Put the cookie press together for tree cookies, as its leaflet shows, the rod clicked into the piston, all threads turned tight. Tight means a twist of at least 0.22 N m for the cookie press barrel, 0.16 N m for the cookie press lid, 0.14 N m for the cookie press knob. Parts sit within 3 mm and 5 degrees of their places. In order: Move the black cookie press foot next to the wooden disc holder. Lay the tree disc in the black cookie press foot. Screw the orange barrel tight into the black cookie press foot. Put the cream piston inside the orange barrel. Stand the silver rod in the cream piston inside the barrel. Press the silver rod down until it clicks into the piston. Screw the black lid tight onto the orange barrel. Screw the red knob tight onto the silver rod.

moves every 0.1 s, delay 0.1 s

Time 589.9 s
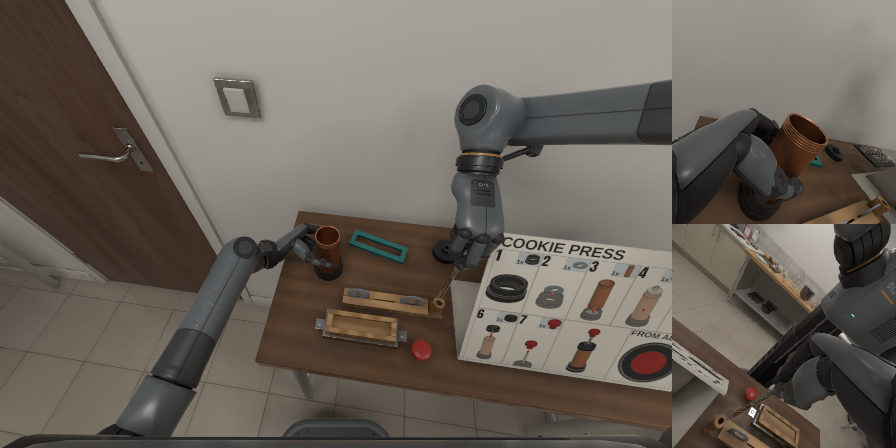C553 R555607319493599488484487402000t517539623i524550624m506557624r487541560e607526291 L498655349589542484483500402045t517489624i526429624m506426624r486457556e433622246 E500553

R454470508500522500500r500501498
R453474515500522500500r500501498
R454476520500522500500i500499500
R455479524500521501500e483494513
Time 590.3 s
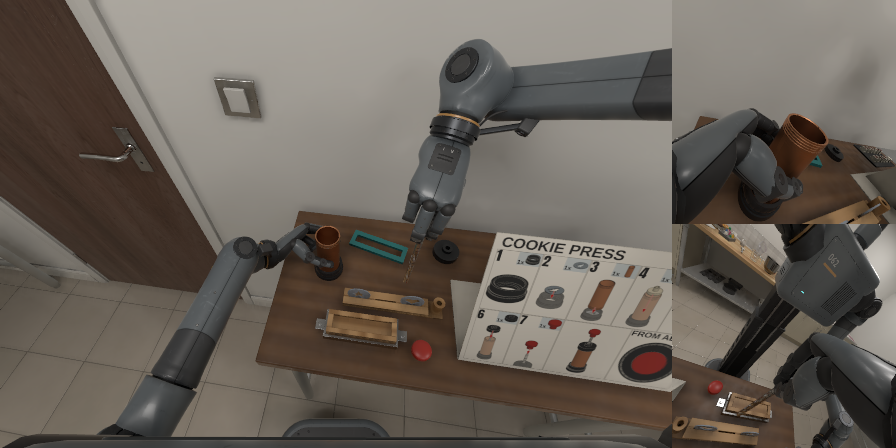C553 R535594323491599491453487413000t517539623i524549623m506557624r487542557e604523292 L499655349589542484483500402045t517489624i526429624m506426624r486457556e433622246 E500553

R455481528500521501500r500501499e481493513
R455483530501522500500
R455484531501522500500i500497499
R455488531501522501500
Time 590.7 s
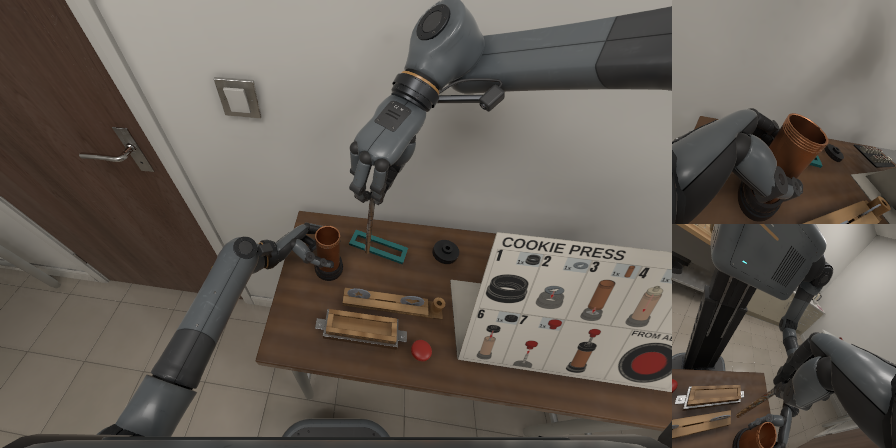C553 R516586336488599494428487432000t517539623i524549624m506557624r486542556e596520298 L499655349589542484483500402045t517489624i526429624m506426624r486457556e433622246 E500553

R456493531501522501500
R464504525501519500500
R474515516501515500500
R486520508501511500500
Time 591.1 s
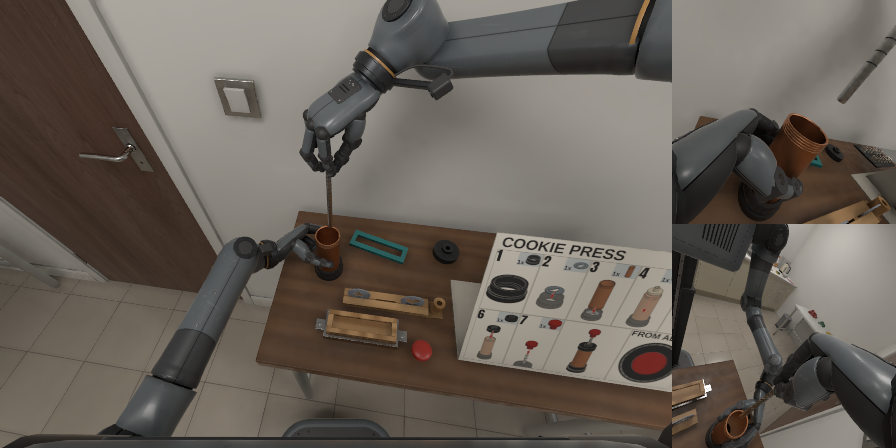C553 R499584347487599497411487456000t517539623i524548624m506557624r486543556e587521304 L499655349589542484483500402045t517489624i526429624m506426624r486457556e434622246 E500553

R496518503502508501500
R501511500
R501503500501501500500
R500500500
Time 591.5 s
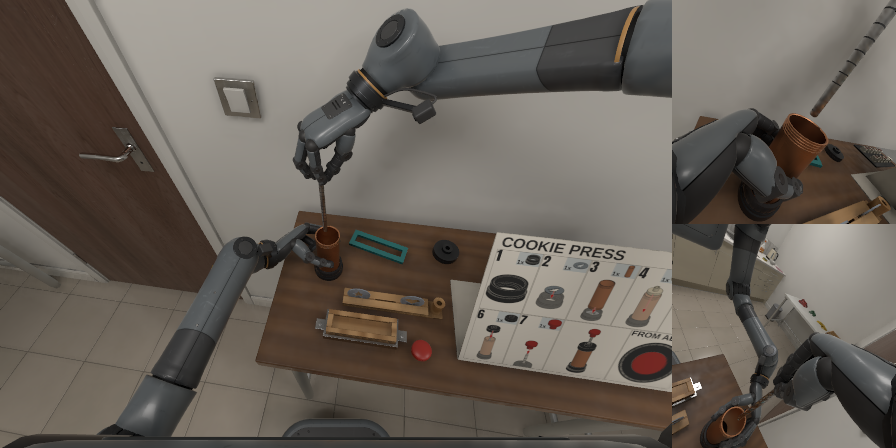C553 R497590349486599499407487465000t517539623i524548624m506557624r486543556e586523305 L498655349589542484483500402045t517489624i526429624m506426624r486457556e433622246 E500553

hold
hold
hold
R505503503499500502500
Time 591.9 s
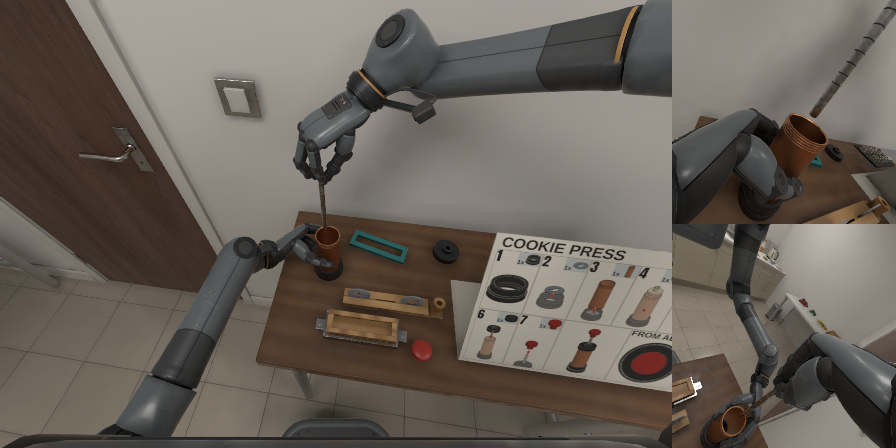C553 R497590349487599499407487465000t517539623i524548624m506557624r486543556e587523305 L499655349589542484483500402045t517489624i526429624m506426624r486457556e433622246 E500553

R509509505
R508518505499500502500
R505527503
R502535501499500501500e497516506
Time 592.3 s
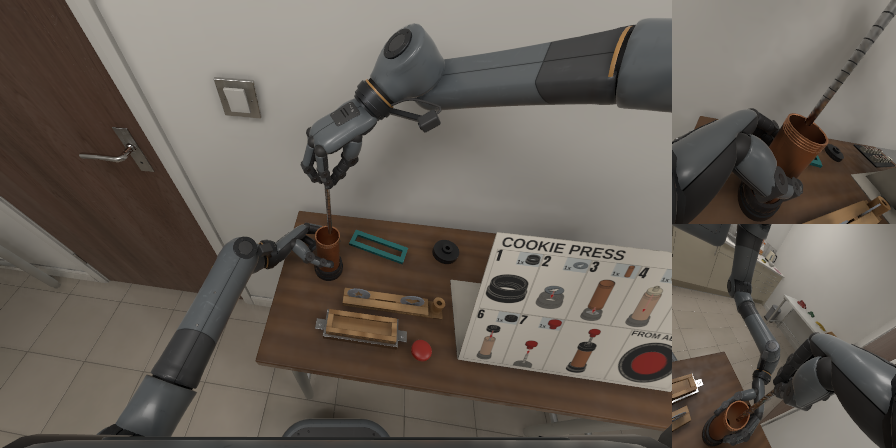C553 R500596351484599498408484465000t517539623i524548624m506557624r486543556e588526305 L498655349589542484483500402045t517489624i526429624m506426624r486457556e433622246 E500553

R500539500
R499537499
R500532499
R501521500
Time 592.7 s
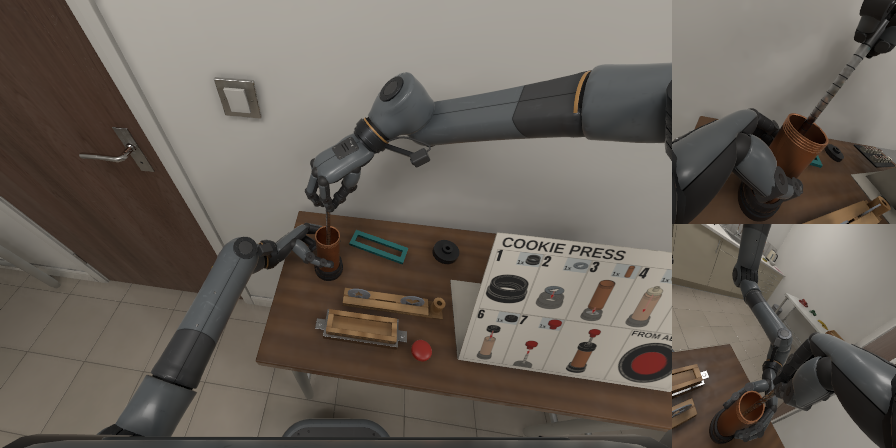C553 R500613350484599497408484465000t517539623i524548623m506557624r486543556e587535308 L499655349589542484483500402045t517489624i526429624m506426624r486457556e434622246 E500553

R500513499
R499506499
hold
hold
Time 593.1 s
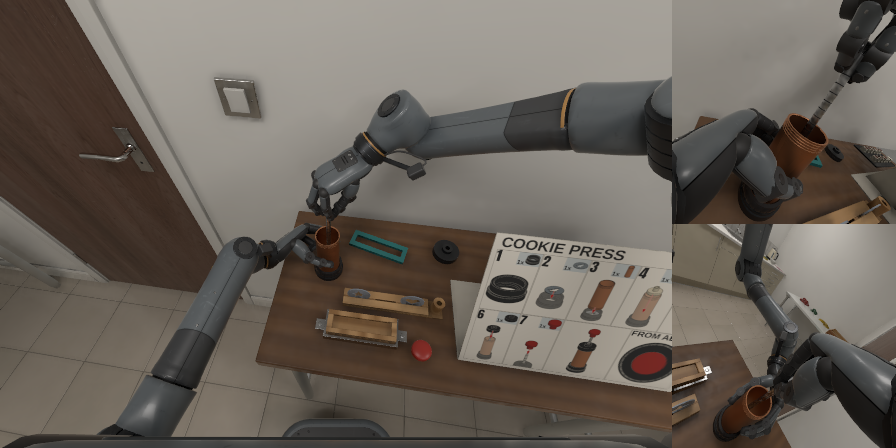C553 R500618350484599498408484465000t517539623i524548623m506557624r486543556e586539309 L498655349589542484483500402045t517489624i526429624m506426624r486457556e433622246 E500553

hold
R500499501
R500500503t500507498m500494497
R500502503
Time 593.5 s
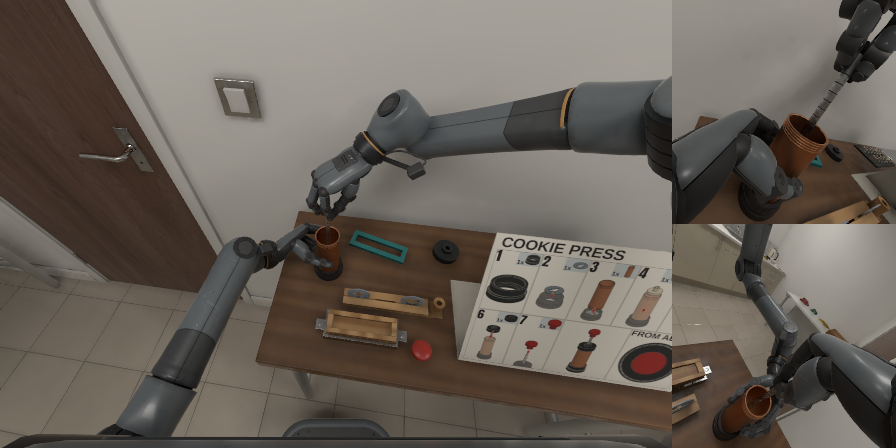C553 R500618351484599498408484465000t517539623i524548624m506557624r486543556e586539309 L498655349589542484483500402045t517489624i526429624m506426624r486457556e433622246 E500553

R500503502
R500504500 Lt500488499m500506499
R500505499
R500506499
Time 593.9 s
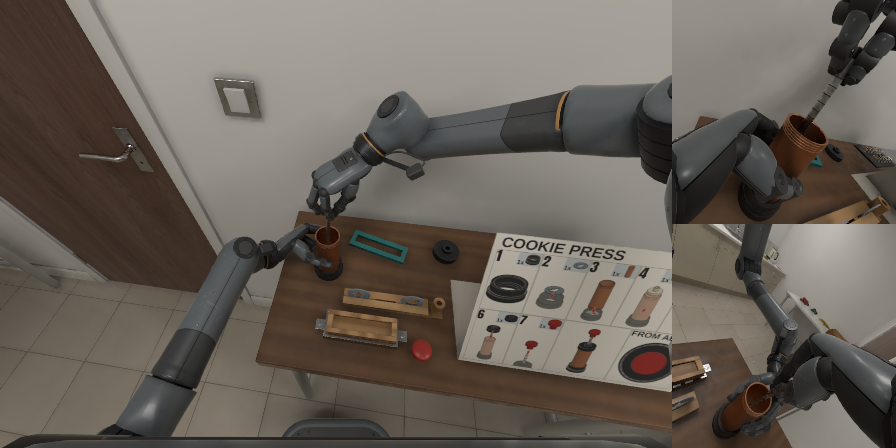C553 R500620352484599498408484465000t517539623i524548623m506557624r486543556e585540309 L499655349589542484483500402045t517489623i526429624m506426624r486457556e433622246 E500553

R500506498
R500507496
R500508495
hold
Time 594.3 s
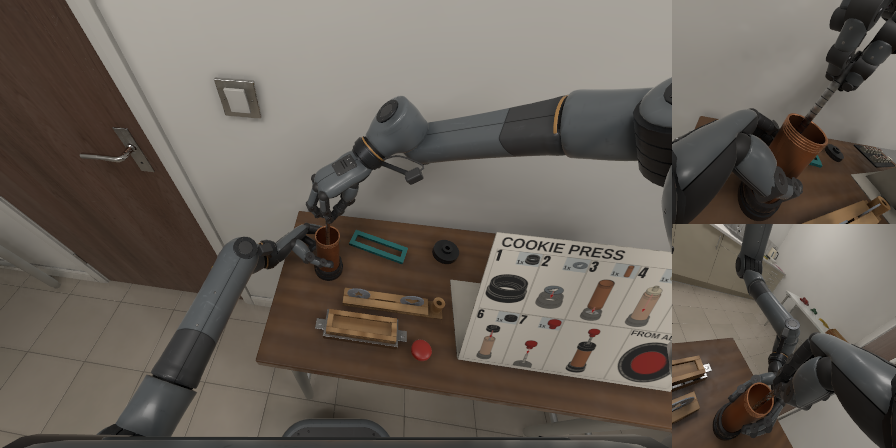C553 R500621351483599498408484465000t517539623i524548623m506557623r486543556e585541309 L498655349589542484483500402045t517489623i526429624m506426625r486457556e433622247 E500553

hold
hold
R501502500
R501498500
R501495500
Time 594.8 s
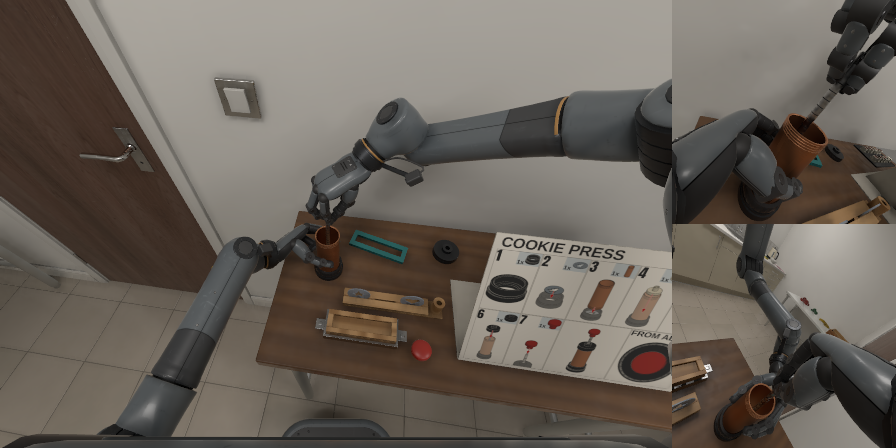C553 R500621350484599498408484465000t517539623i524548623m506557623r486543556e586541309 L499655349589542484483500402045t517489623i526429624m506426625r486457556e433622246 E500553

R500493500
hold
R500497499
hold
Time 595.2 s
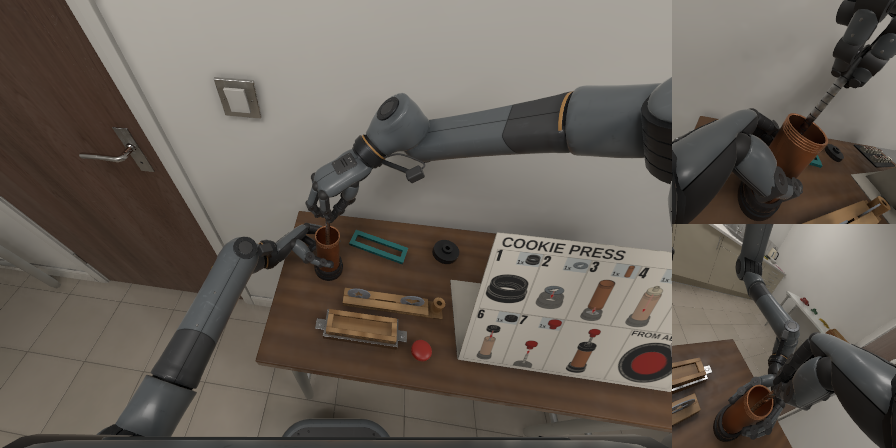C553 R500619350484599498408484465000t517539623i524547623m506557624r486543556e586539309 L498655349589542484483500402045t517489623i526429624m506426625r486457556e433622246 E500553

hold
R500500501
R501501502
R501501502
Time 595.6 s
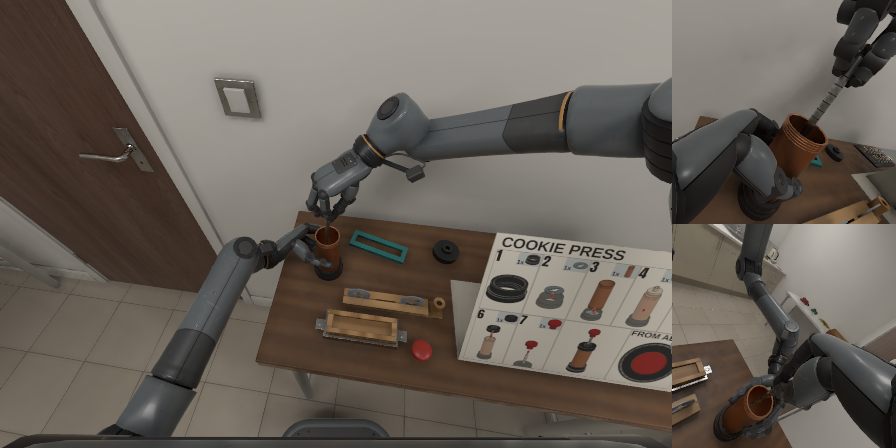C553 R500619350484599498408484465000t517539623i524548623m506557624r486543556e586539309 L498655349589542484483500402045t517489623i526429624m506426625r486457556e433622246 E500553

R501501502
R501500502
R501500502
R500500501
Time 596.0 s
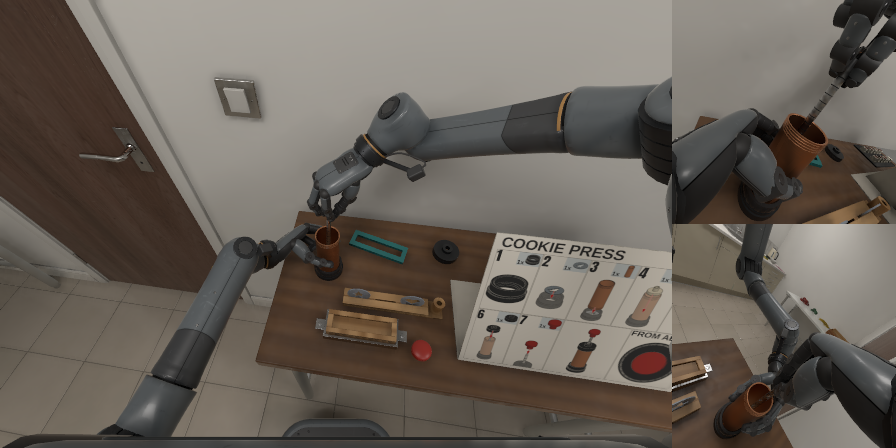C553 R500620351484599498408484465000t517539623i524547623m506557624r486543556e586540309 L498655349589542484483500402045t517489623i526429624m506426625r486457556e433622246 E500553

hold
hold
hold
R500500499
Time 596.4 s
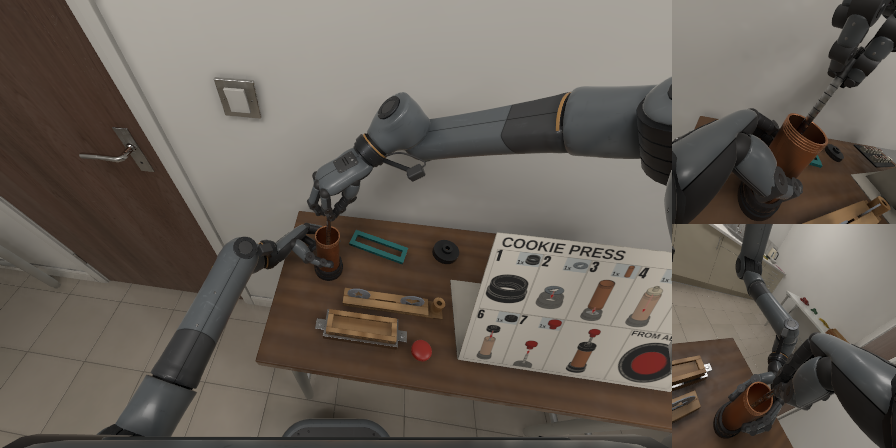C553 R500620352484599498408484465000t517539623i524547623m506557624r486543556e585540309 L498655349589542484483500402045t517489623i526429624m506426625r486457556e433622246 E500553

R500500498
hold
R500499498
hold
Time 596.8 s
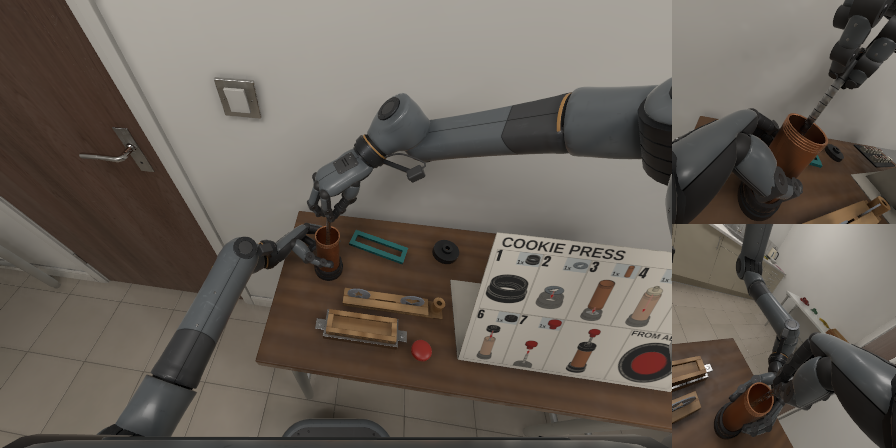C553 R500620351484599498408484465000t517539623i524548623m506557624r486543556e586540309 L498655349589542484483500402045t517489623i526429624m506426625r486457556e433622246 E500553

R501499498
hold
hold
R500500500
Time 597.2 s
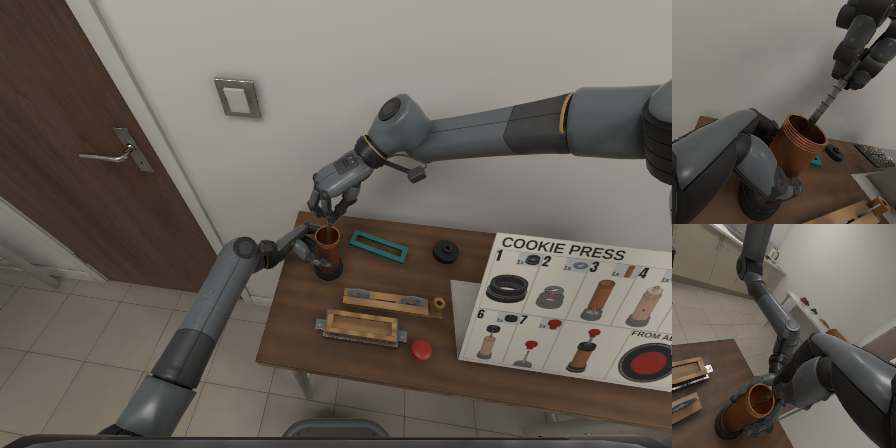C553 R501620350484599498408484465000t517539623i524547623m506557624r486543556e586540309 L498655349589542484483500402045t517489623i526429624m506426625r486457556e433622246 E500553

hold
hold
hold
hold
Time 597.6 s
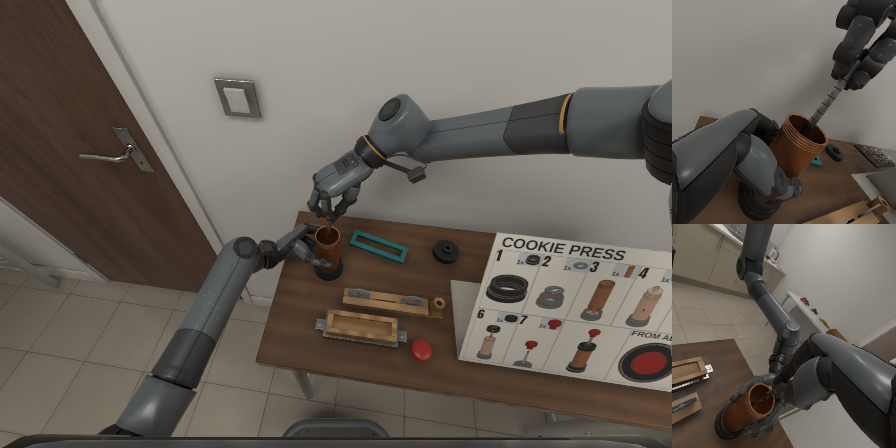C553 R501620350484599498408484465000t517539623i524548623m506557624r486543556e586540309 L498655349589542484483500402045t517489623i526429624m506426625r486457556e433622246 E500553

hold
hold
hold
hold
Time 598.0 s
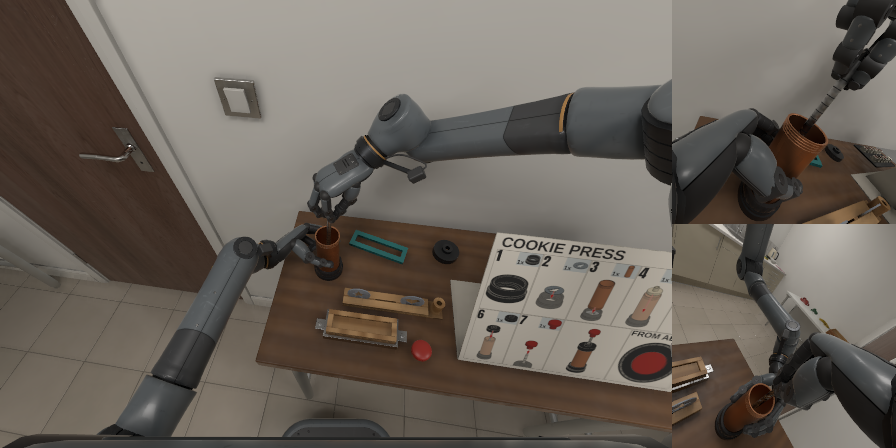C553 R501620350484599498408484465000t517539623i524547623m506557624r486543556e586540309 L498655349589542484483500402045t517489623i526429624m506426625r486457556e433622246 E500553

hold
Lt502488499
hold
hold
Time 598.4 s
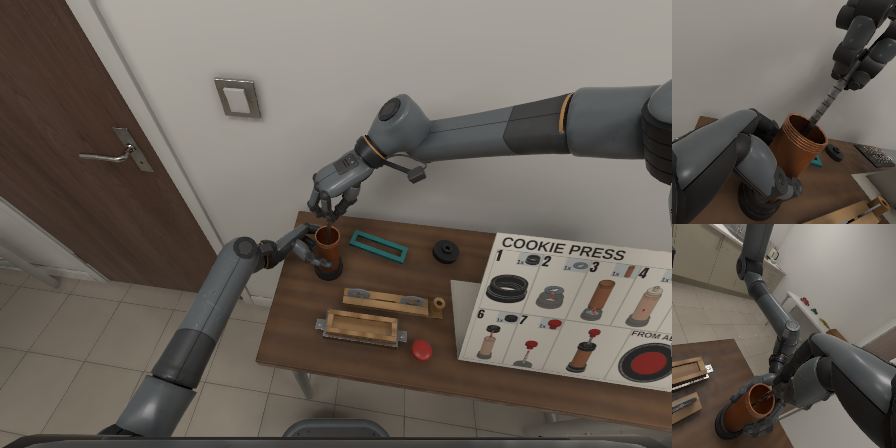C553 R501620350484599498408484465000t517539623i524547623m506557624r486543556e586540309 L498655349589542484483500402045t517489623i526429624m506426625r486457556e433622246 E500553

hold
hold
hold
hold
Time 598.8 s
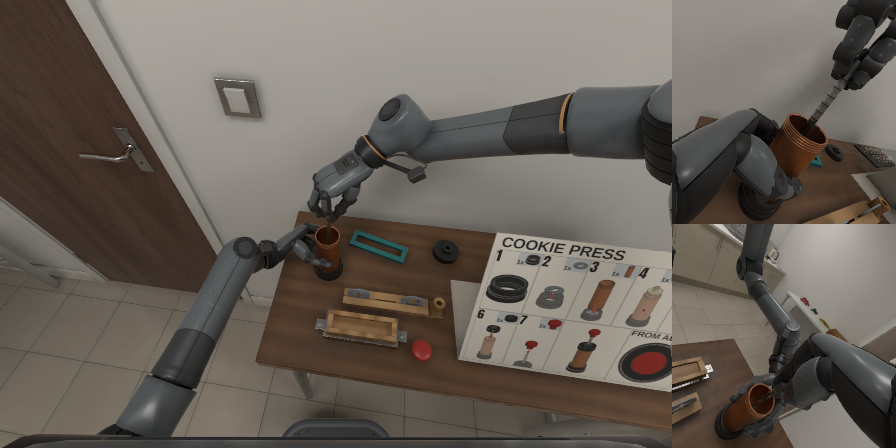C553 R501620350484599498408484465000t517539623i524547623m506557624r486543556e586540309 L498655349589542484483500402045t517489623i526429624m506426625r486457556e433622246 E500553

hold
hold
hold
hold
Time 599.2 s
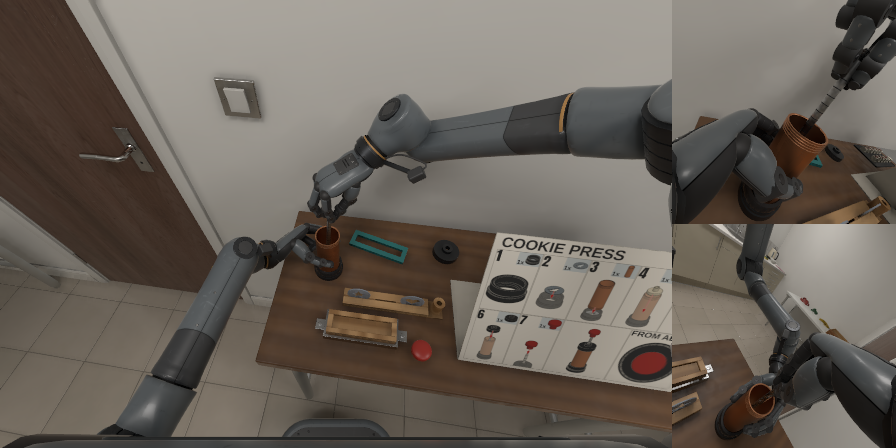C553 R501620350484599498408484465000t517539623i524547623m506557624r486543556e586540309 L498655349589542484483500402045t517489623i526429624m506426625r486457556e433622246 E500553

hold
hold
hold
hold
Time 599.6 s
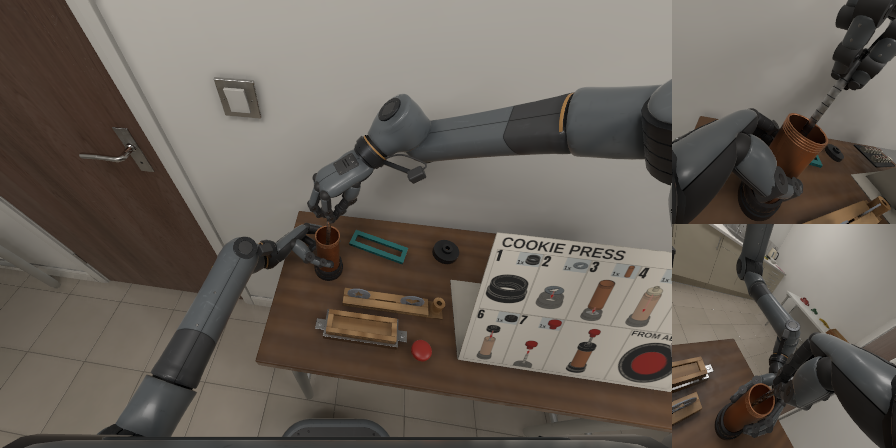C553 R501620350484599498408484465000t517539623i524548623m506557624r486543556e586540309 L498655349589542484483500402045t517489623i526429624m506426625r486457556e433622246 E500553

R500500499
hold
R500501499
R500501499
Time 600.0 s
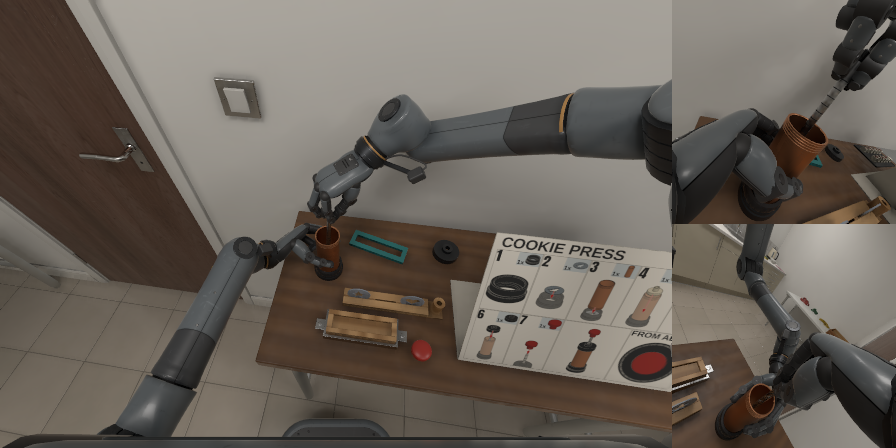C553 R501620350484599498408484465000t517539623i524547623m506557624r486543556e586540309 L498655349589542484483500402045t517489623i526429624m506426625r486457556e433622246 E500553

R500501498
R500501499
hold
R500501500
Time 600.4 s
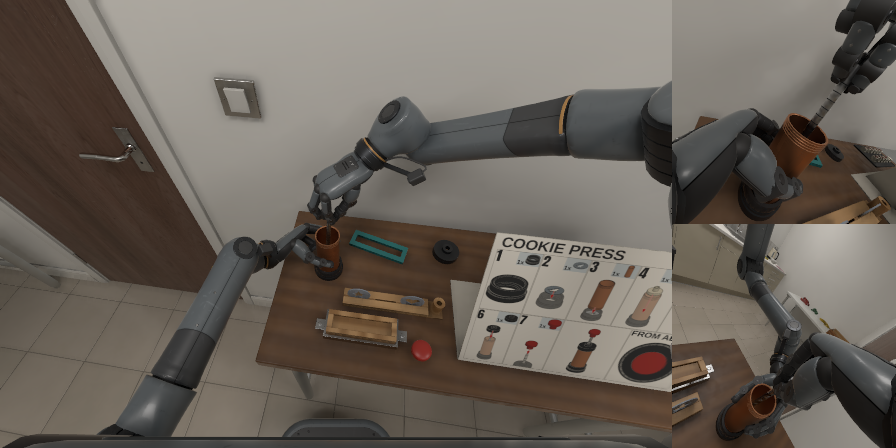C553 R501621350484599498408484465000t517539623i524547623m506557624r486543556e586540309 L498655349589542484483500402045t517489623i526429624m506426625r486457556e433622246 E500553

R500501500
R500502500
R500502500
hold
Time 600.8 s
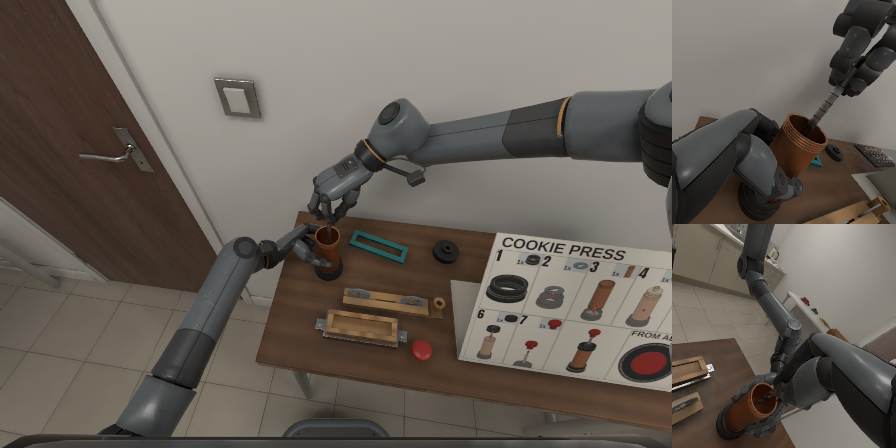C553 R501622350484599498408484465000t517539623i524548623m506557624r486543556e586541309 L498655349589542484483500402045t517489623i526429624m506426625r486457556e433622246 E500553

hold
Lt500488499i500504500
Rt501509497m500495498
hold
R499501500
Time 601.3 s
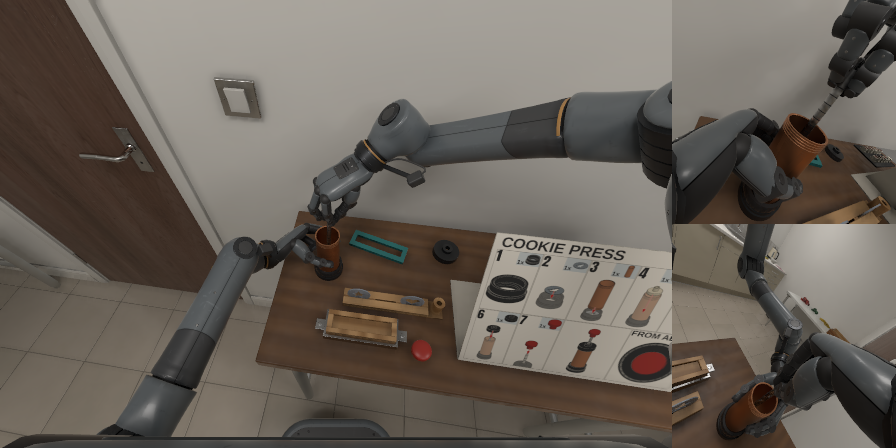C553 R501622350484599498408484465000t517539623i524548624m506557624r486543556e586541309 L498655349589542484483500402045t517489623i526429625m506426625r486457556e433622246 E500553

R498502500
R497503500
R498503500
R499503500
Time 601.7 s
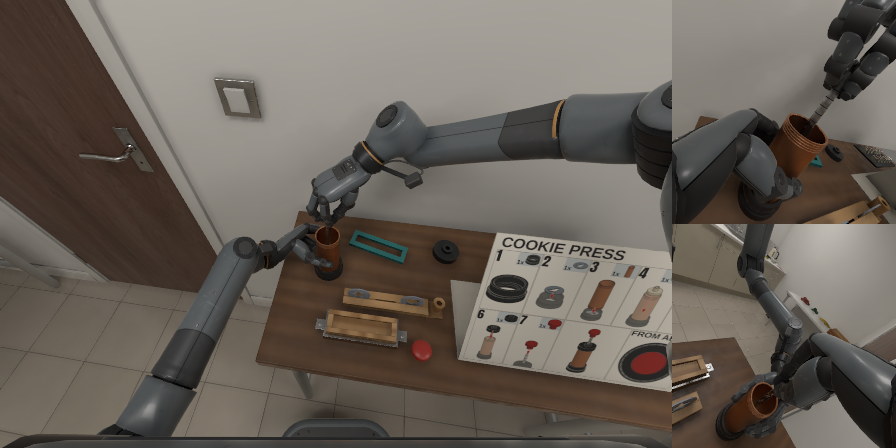C553 R500623350484599498408484465000t516539623i524549624m506557624r486543556e585541309 L498655349589542484483500402045t517489623i526429625m506426625r486457556e433622246 E500553

hold
R500501499
hold
hold
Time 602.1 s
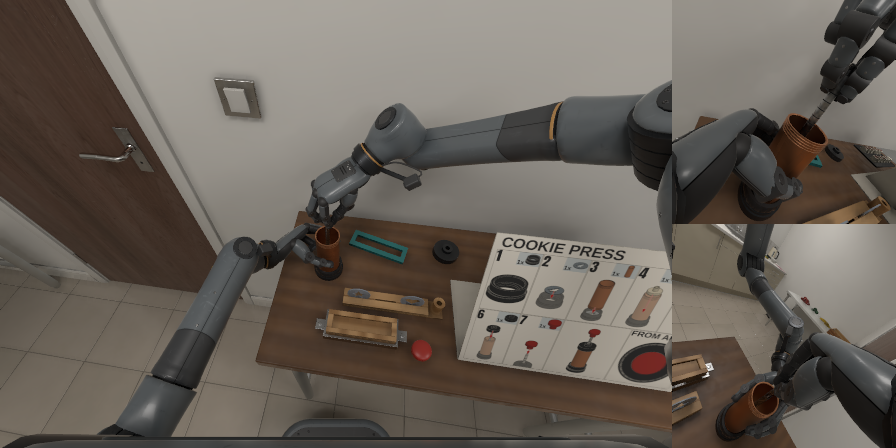C553 R500624350484599498408484465000t516539623i524549624m506557624r486543556e585542309 L498655349589542484483500402045t517489623i526429625m506426625r486457556e433622246 E500553

R500499500
R500500500t501507498i500498499m500496498
Rt500502500i500499500m500499500
R500501500t500499500i500501500m500501500
R500501500t500498500i500502500m500501500
Rt500498500i500503500m500502500
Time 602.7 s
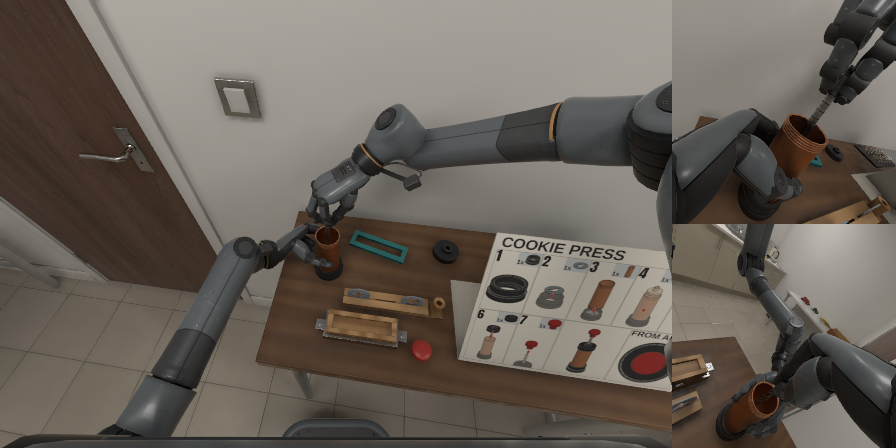C553 R500624350484599498408484465000t516538623i524548624m506559625r486543556e585542309 L498655349589542484483500402045t517489623i526429625m506426625r486457556e433622246 E500553

R500497500t500497499i500504500m500502499
R500493500t500494500i501510501m500505500r500499502
R500488500i501512501m500505500r500499505
R500484499m500502501r500498507
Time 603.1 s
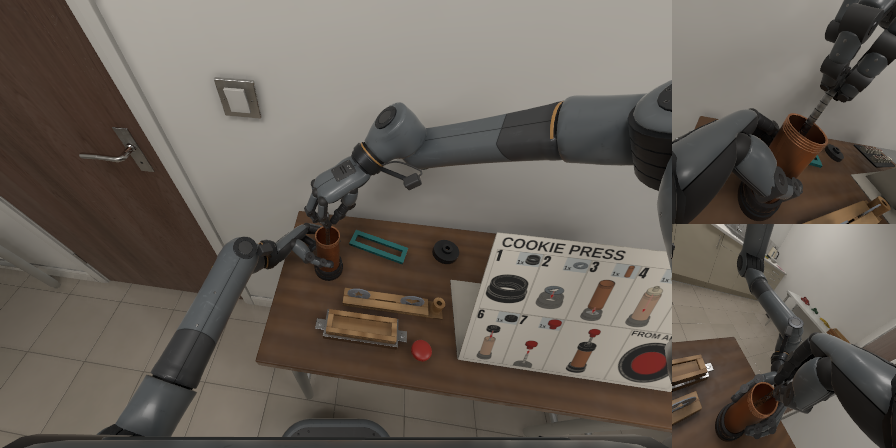C553 R500623350484599498408484465007t516535623i524553624m506562624r486542557e585542309 L498655349589542484483500402045t517489623i526429625m506426625r486457556e433622246 E500553

R499481499m500499500r500498506
R497480499r500499505
R493485498
R489493497r500500502
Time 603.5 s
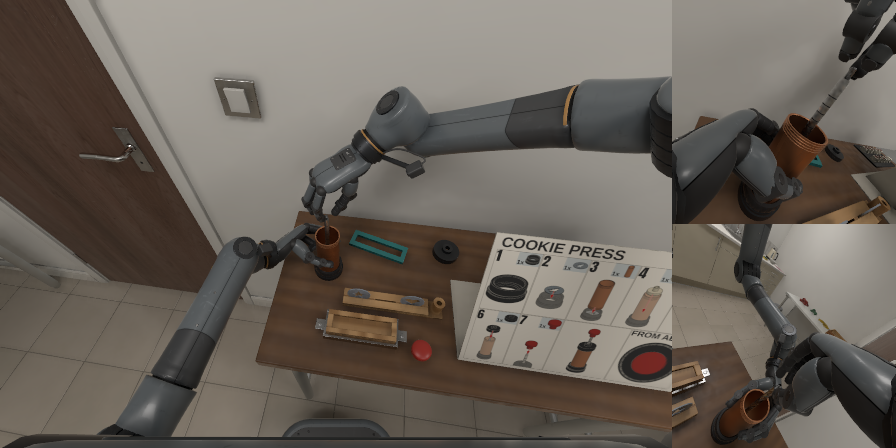C553 R499615350484599498408484465016t516531623i525563625m506563625r487540564e586537308 L498655349589542484483500402045t517489623i526429625m506426625r486457556e433622246 E500553

R489498497
R492500498
R496500499
hold
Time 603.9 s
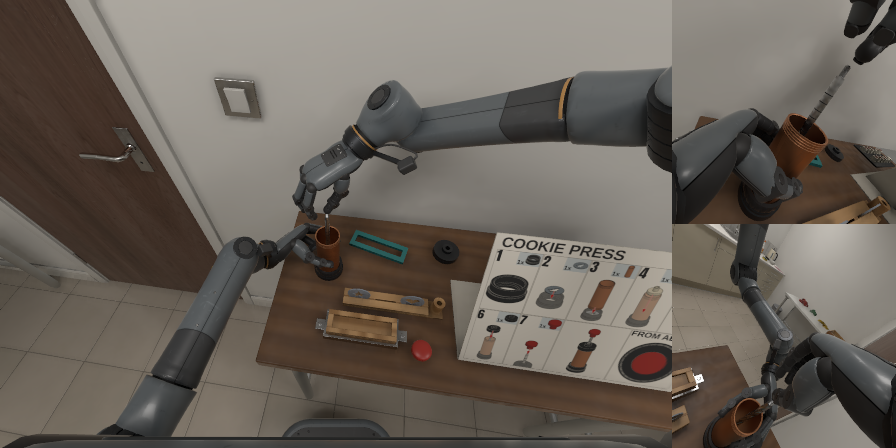C553 R495613349484599498408484465016t516531623i525563625m506563625r487540566e584536309 L499655349589542484483500402045t517489623i526429625m506426625r486457556e434622246 E500553

hold
hold
hold
R501503499
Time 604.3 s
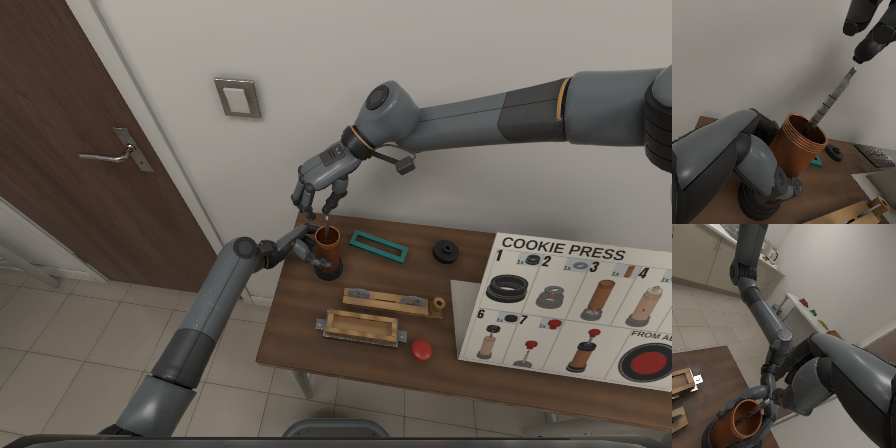C553 R494613349484599498408484465016t516531623i525563625m506563625r487540566e584536309 L498655349589542484483500402045t517489623i526429625m506426625r486457556e433622246 E500553

R501505498
R501506498
R501506499
R501507500 Lt502488499i500505499m499507498
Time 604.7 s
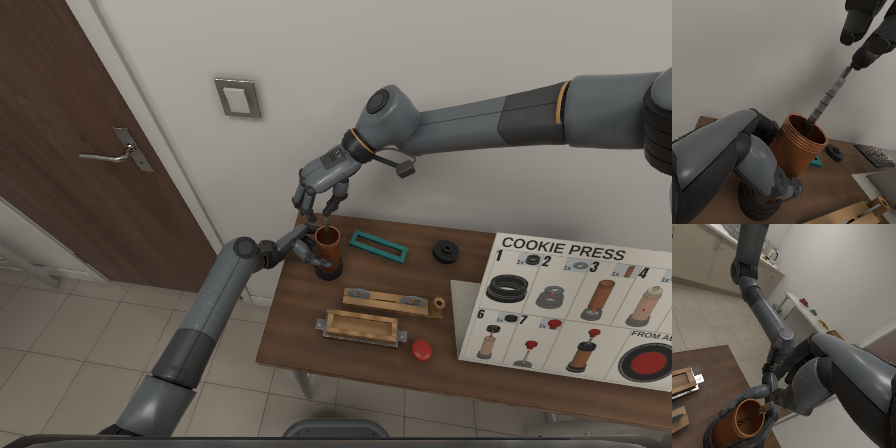C553 R495615348484599498408484465016t516531623i525563625m506563625r487540566e584537309 L498655349589542484483500402045t517489623i526429625m506426625r486457556e433622246 E500553

R501507500
R501506500
R501505501
R502504501
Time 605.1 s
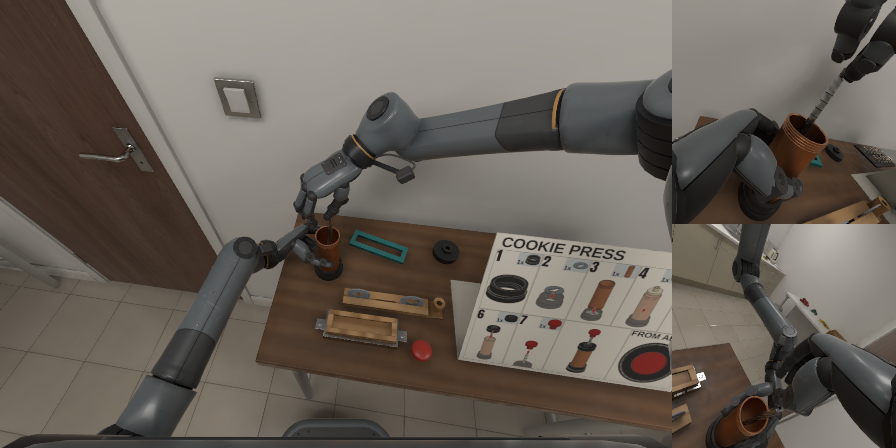C553 R495618348484599498408484465016t516531623i525563625m506563625r487540566e584539309 L498655349589542484483500402045t517489623i526429625m506426624r486457556e433622246 E500553

R502504500
hold
R500499500
R498494499
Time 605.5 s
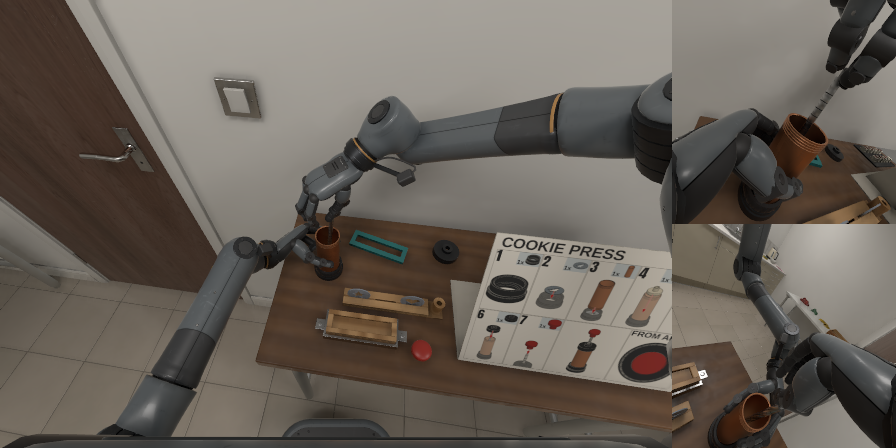C553 R496620348484599498408484465016t516531623i525563625m506563625r487540566e584540309 L498655349589542484482500402045t517489623i526429625m506426624r486457556e433622246 E500553

R497490498
R497488499
R499488500
R500491499
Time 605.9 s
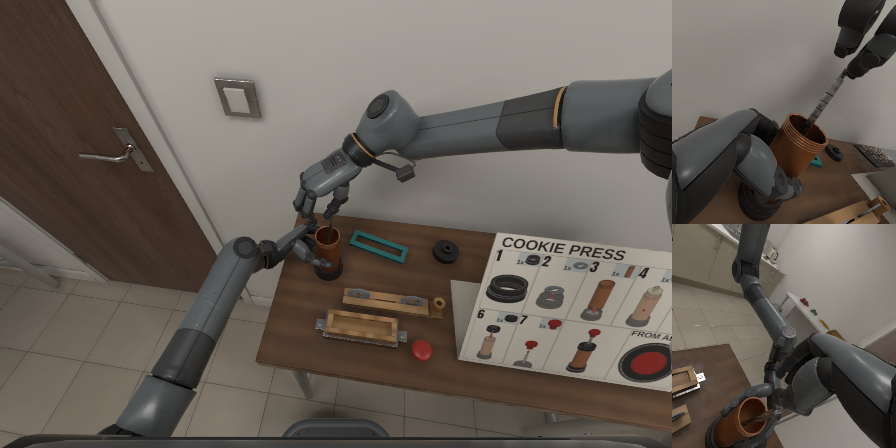C553 R495616348484599498408484465016t516531623i525563625m506563625r487540566e584538309 L498655349589542484482500402045t517489623i526429625m506426624r486457556e433622246 E500553

R500494499
hold
R500498500
hold
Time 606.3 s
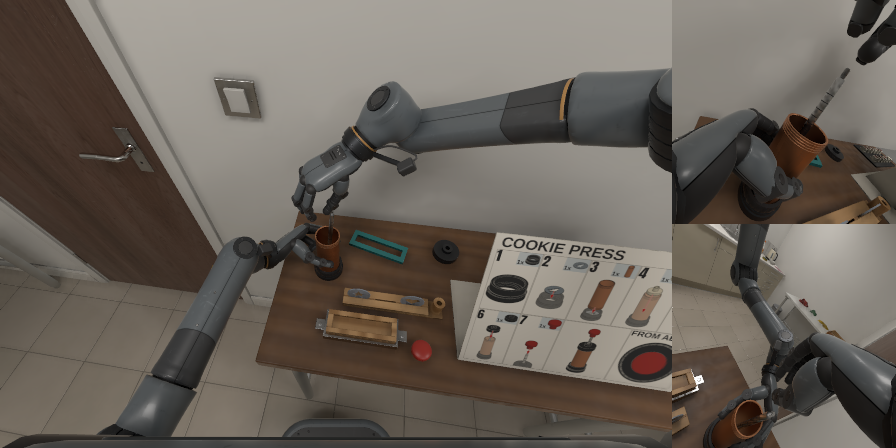C553 R495613348484599498408484465016t516531623i525563625m506563625r487540566e585536309 L498655349589542484483500402045t517489623i526429625m506426624r486457556e433622246 E500553

R500500500
R500500501
R504500505
R507500509e499498500
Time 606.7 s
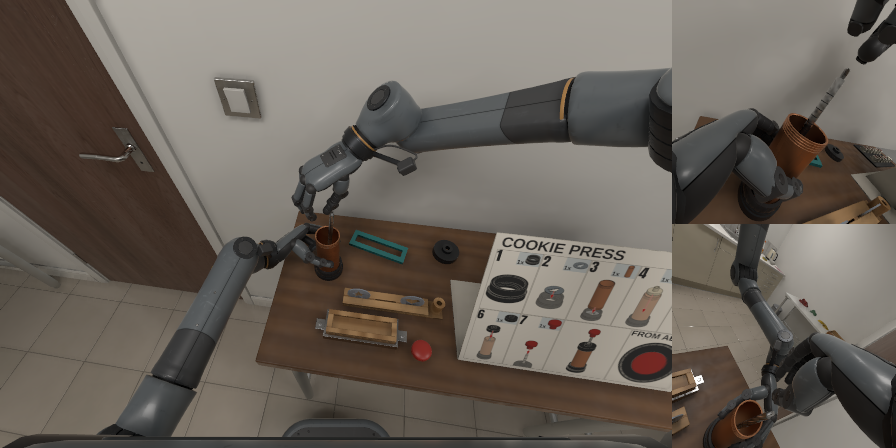C553 R495613348484599498408484465016t516531623i525563625m506563625r487540566e585536309 L498655349589542484483500402045t517489623i526429625m506426624r486457556e433622246 E500553

R505501507
R501501503
R500503500
R500505500
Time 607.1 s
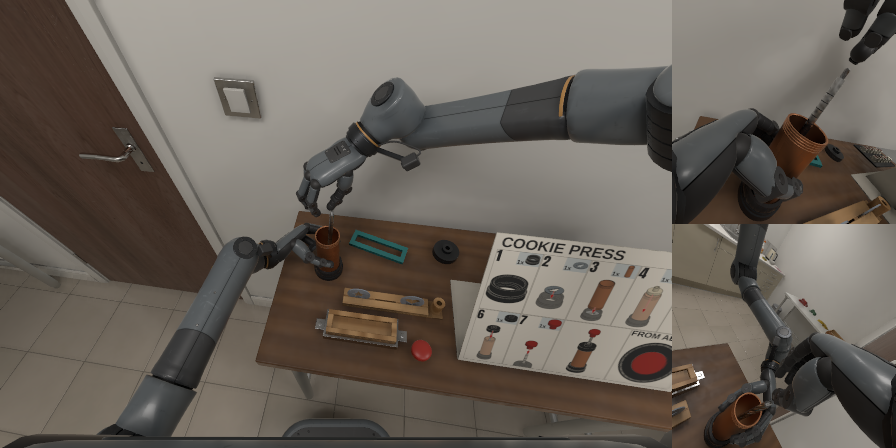C553 R497613351484599498408484465016t516531623i525563625m506563625r487540566e584536309 L498655349589542484483500402045t517489623i526429625m506426624r486457556e433622246 E500553

R500506500
R500505499
R498503497
R496501496
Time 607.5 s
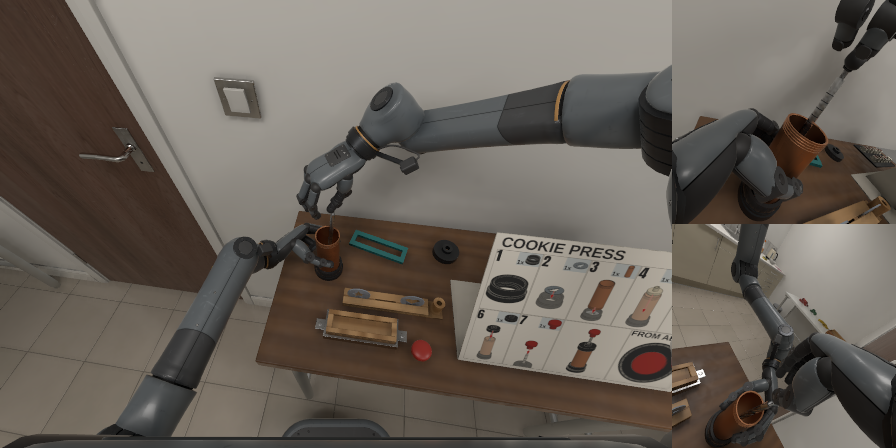C553 R497616351484599498408484465016t516531623i525563625m506563625r487540566e584537309 L498655349589542484483500402045t517489623i526429625m506426624r486457556e433622246 E500553

R495500495
R495500495
R497503497
R500505499
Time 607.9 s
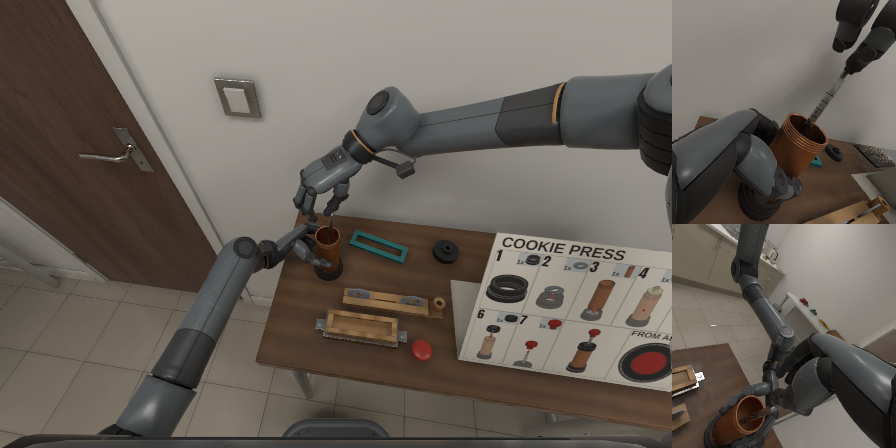C553 R495616349484599498408484465016t516531623i525563625m506563625r487540566e583537310 L499655349589542484483500402045t517489623i526429625m506426624r486457556e433622246 E500553

R501506500
R502506501
R502506501 Lt500488499i500504499m499506498
R501506500
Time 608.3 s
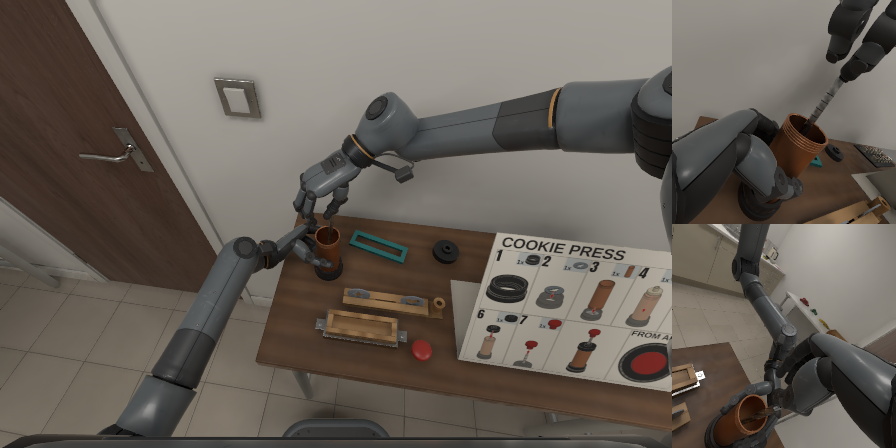C553 R495618349484599498408484465016t516531623i525563625m506563625r487540566e583539310 L498655349589542484483500402045t517489623i526429625m506426624r486457556e433622246 E500553

hold
R500499500
R498493499
R497488498
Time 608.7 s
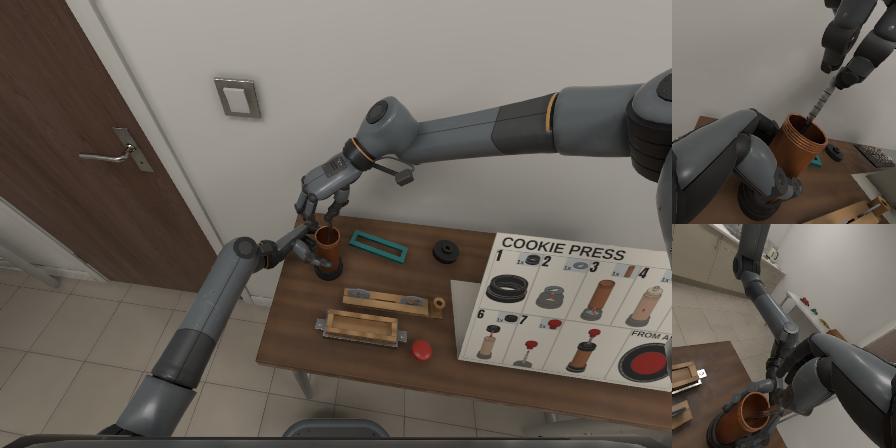C553 R495620349484599498408484465016t516531623i525563625m506563625r487540566e583540310 L499655349589542484483500402045t517489623i526429625m506426624r486457556e433622246 E500553

R498487499
R499488500
R500491500
R500494500
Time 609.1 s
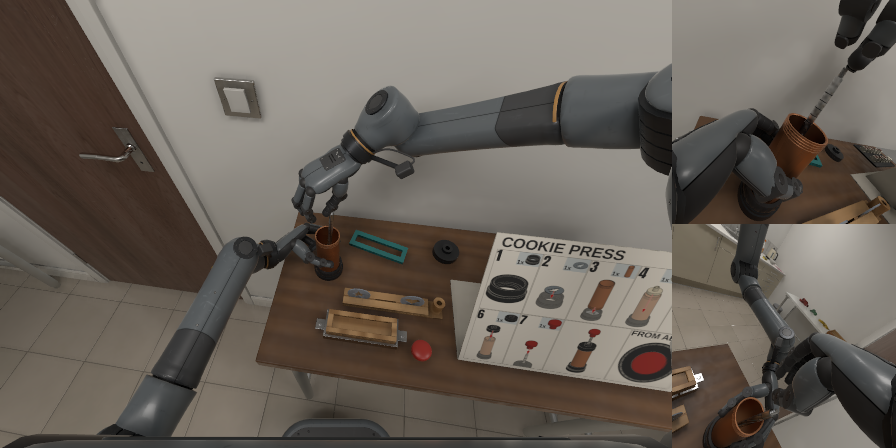C553 R494615349484599498408484465016t516531623i525563625m506563625r487540566e584537309 L499655349589542484483500402045t517489623i526429625m506426624r486457556e433622246 E500553

R500497500
hold
hold
hold
R504500504
